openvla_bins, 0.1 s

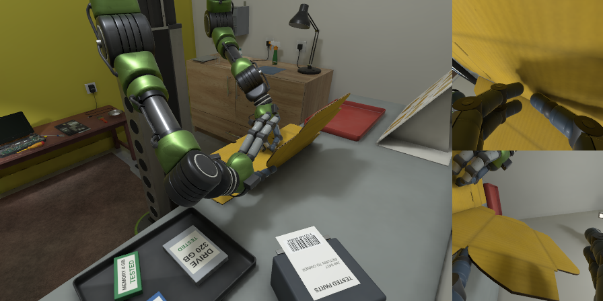R 104 -9 602, 68 -51 53, -13 -80 -59, 126, tips 0 -73 146, 12 74 147, -12 74 147. L 135 -13 814, -1 93 -38, 84 21 51, 8, tips 0 12 145, 12 -13 146, -12 -13 146. Base. Camera 435, -3 -86 -52

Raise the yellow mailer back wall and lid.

127 127 129 128 128 128 234 128 128 128 128 128 128 128 128 128 128 128 128 128 128 128 62 128 128 128 128 128 128 128 128 128 128 128 128
